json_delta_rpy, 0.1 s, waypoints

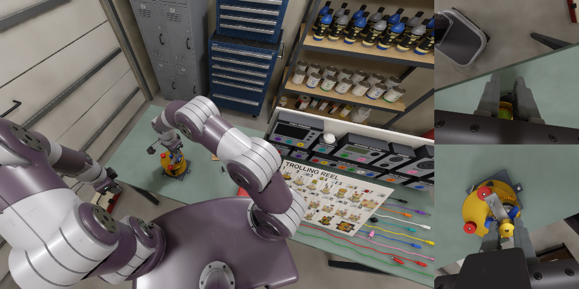R 442 100 197, 0 0 -100, -72 -69 0, 22. L 305 341 240, 0 0 -100, 87 50 0, 22. Base. Camera 11 -12 892, 53 -12 -84, -22 -98 0

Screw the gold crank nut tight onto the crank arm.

{"right": {"position": {"x": -0.3, "y": -0.7, "z": 0.4}, "rotation": {"roll": 0.4, "pitch": 0.1, "yaw": -40.2}, "grip": 0.15}, "left": {"position": {"x": -0.3, "y": -0.1, "z": 0.1}, "rotation": {"roll": 0.0, "pitch": 0.1, "yaw": 0.5}}}
